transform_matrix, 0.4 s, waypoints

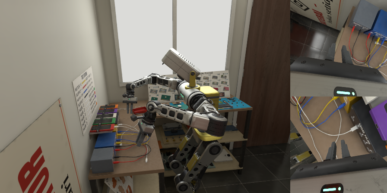R 498 -169 134, 12 35 -93, 95 -31 0, 17. L 447 370 205, 43 6 -90, 14 -99 0, 21. Base. Camera 448 1152 740, -6 -94 -34, -99 8 -6
right matrix: 0.290 0.950 0.117 0.498 0.882 -0.313 0.353 -0.169 0.371 0.001 -0.928 0.134; gripper: 0.017
left matrix: 0.892 0.141 0.429 0.447 0.129 -0.990 0.057 0.370 0.432 0.004 -0.902 0.205; gripper: 0.021
base: 0.000 0.000 0.000

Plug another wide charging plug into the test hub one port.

right matrix: -0.122 0.992 -0.043 0.475 0.936 0.129 0.328 -0.263 0.330 0.000 -0.944 0.111
left matrix: 0.892 0.141 0.429 0.447 0.129 -0.990 0.058 0.370 0.433 0.003 -0.902 0.205
